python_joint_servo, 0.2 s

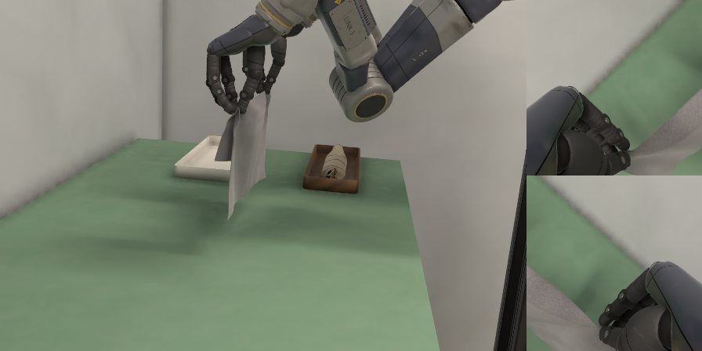R joints -32 50 -29 82 -8 -103 48, 474 139 1019, 3 0 -100, 100 8 3, 0, tips 15 38 125, 22 50 126, 4 48 126, -12 47 121, -27 49 109. L joints -7 48 52 105 -7 -111 -56, 482 351 1018, 2 -1 -100, -99 16 -2, 0, tips 15 -36 125, 22 -50 126, 4 -48 126, -12 -47 121, -28 -49 110. Torso joints 622. Base. Camera 301 1299 1176, 13 -95 -27, -99 -15 5
right.servo_j([-0.555, 0.870, -0.498, 1.437, -0.145, -1.796, 0.835])
right.gripper.move(0.000)
right.move_thumb(0.015, 0.038, 0.125)
right.move_index(0.022, 0.050, 0.126)
right.move_middle(0.004, 0.048, 0.126)
right.move_ring(-0.012, 0.047, 0.121)
right.move_little(-0.027, 0.049, 0.109)
left.servo_j([-0.126, 0.833, 0.916, 1.827, -0.121, -1.943, -0.981])
left.gripper.move(0.000)
left.move_thumb(0.015, -0.036, 0.125)
left.move_index(0.022, -0.050, 0.126)
left.move_middle(0.004, -0.048, 0.126)
left.move_ring(-0.012, -0.047, 0.121)
left.move_little(-0.028, -0.049, 0.110)
torso.move(0.622)
base.move(0.000, 0.000, 0.000)

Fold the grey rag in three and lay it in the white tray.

right.servo_j([-0.556, 0.871, -0.498, 1.436, -0.146, -1.796, 0.836])
right.move_thumb(0.016, 0.050, 0.121)
right.move_index(0.021, 0.043, 0.124)
right.move_middle(0.004, 0.044, 0.124)
left.servo_j([-0.124, 0.833, 0.917, 1.826, -0.120, -1.944, -0.983])
left.move_thumb(0.016, -0.050, 0.121)
left.move_index(0.021, -0.043, 0.123)
left.move_middle(0.005, -0.044, 0.124)
